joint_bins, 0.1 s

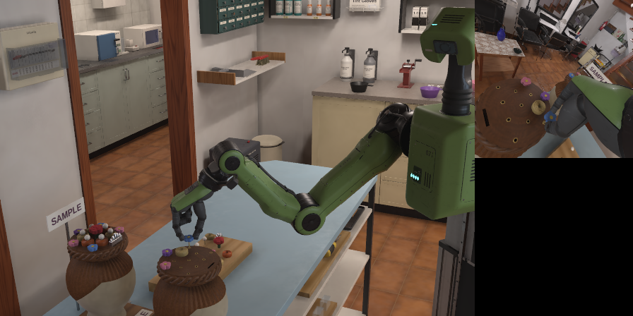R joints 45 7 94 -100 9, 650 -221 1087, 3 0 -100, 98 -20 3, 10, tips 15 29 124, 16 61 126, 6 45 63, -10 43 56. Torso joints 762. Base. Camera 979 1012 1734, -33 -88 -33, -93 36 -3

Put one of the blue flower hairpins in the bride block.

127 128 128 129 128 0 128 128 128 128 128 128 128 128 128 128 128 128 128 128 128 128
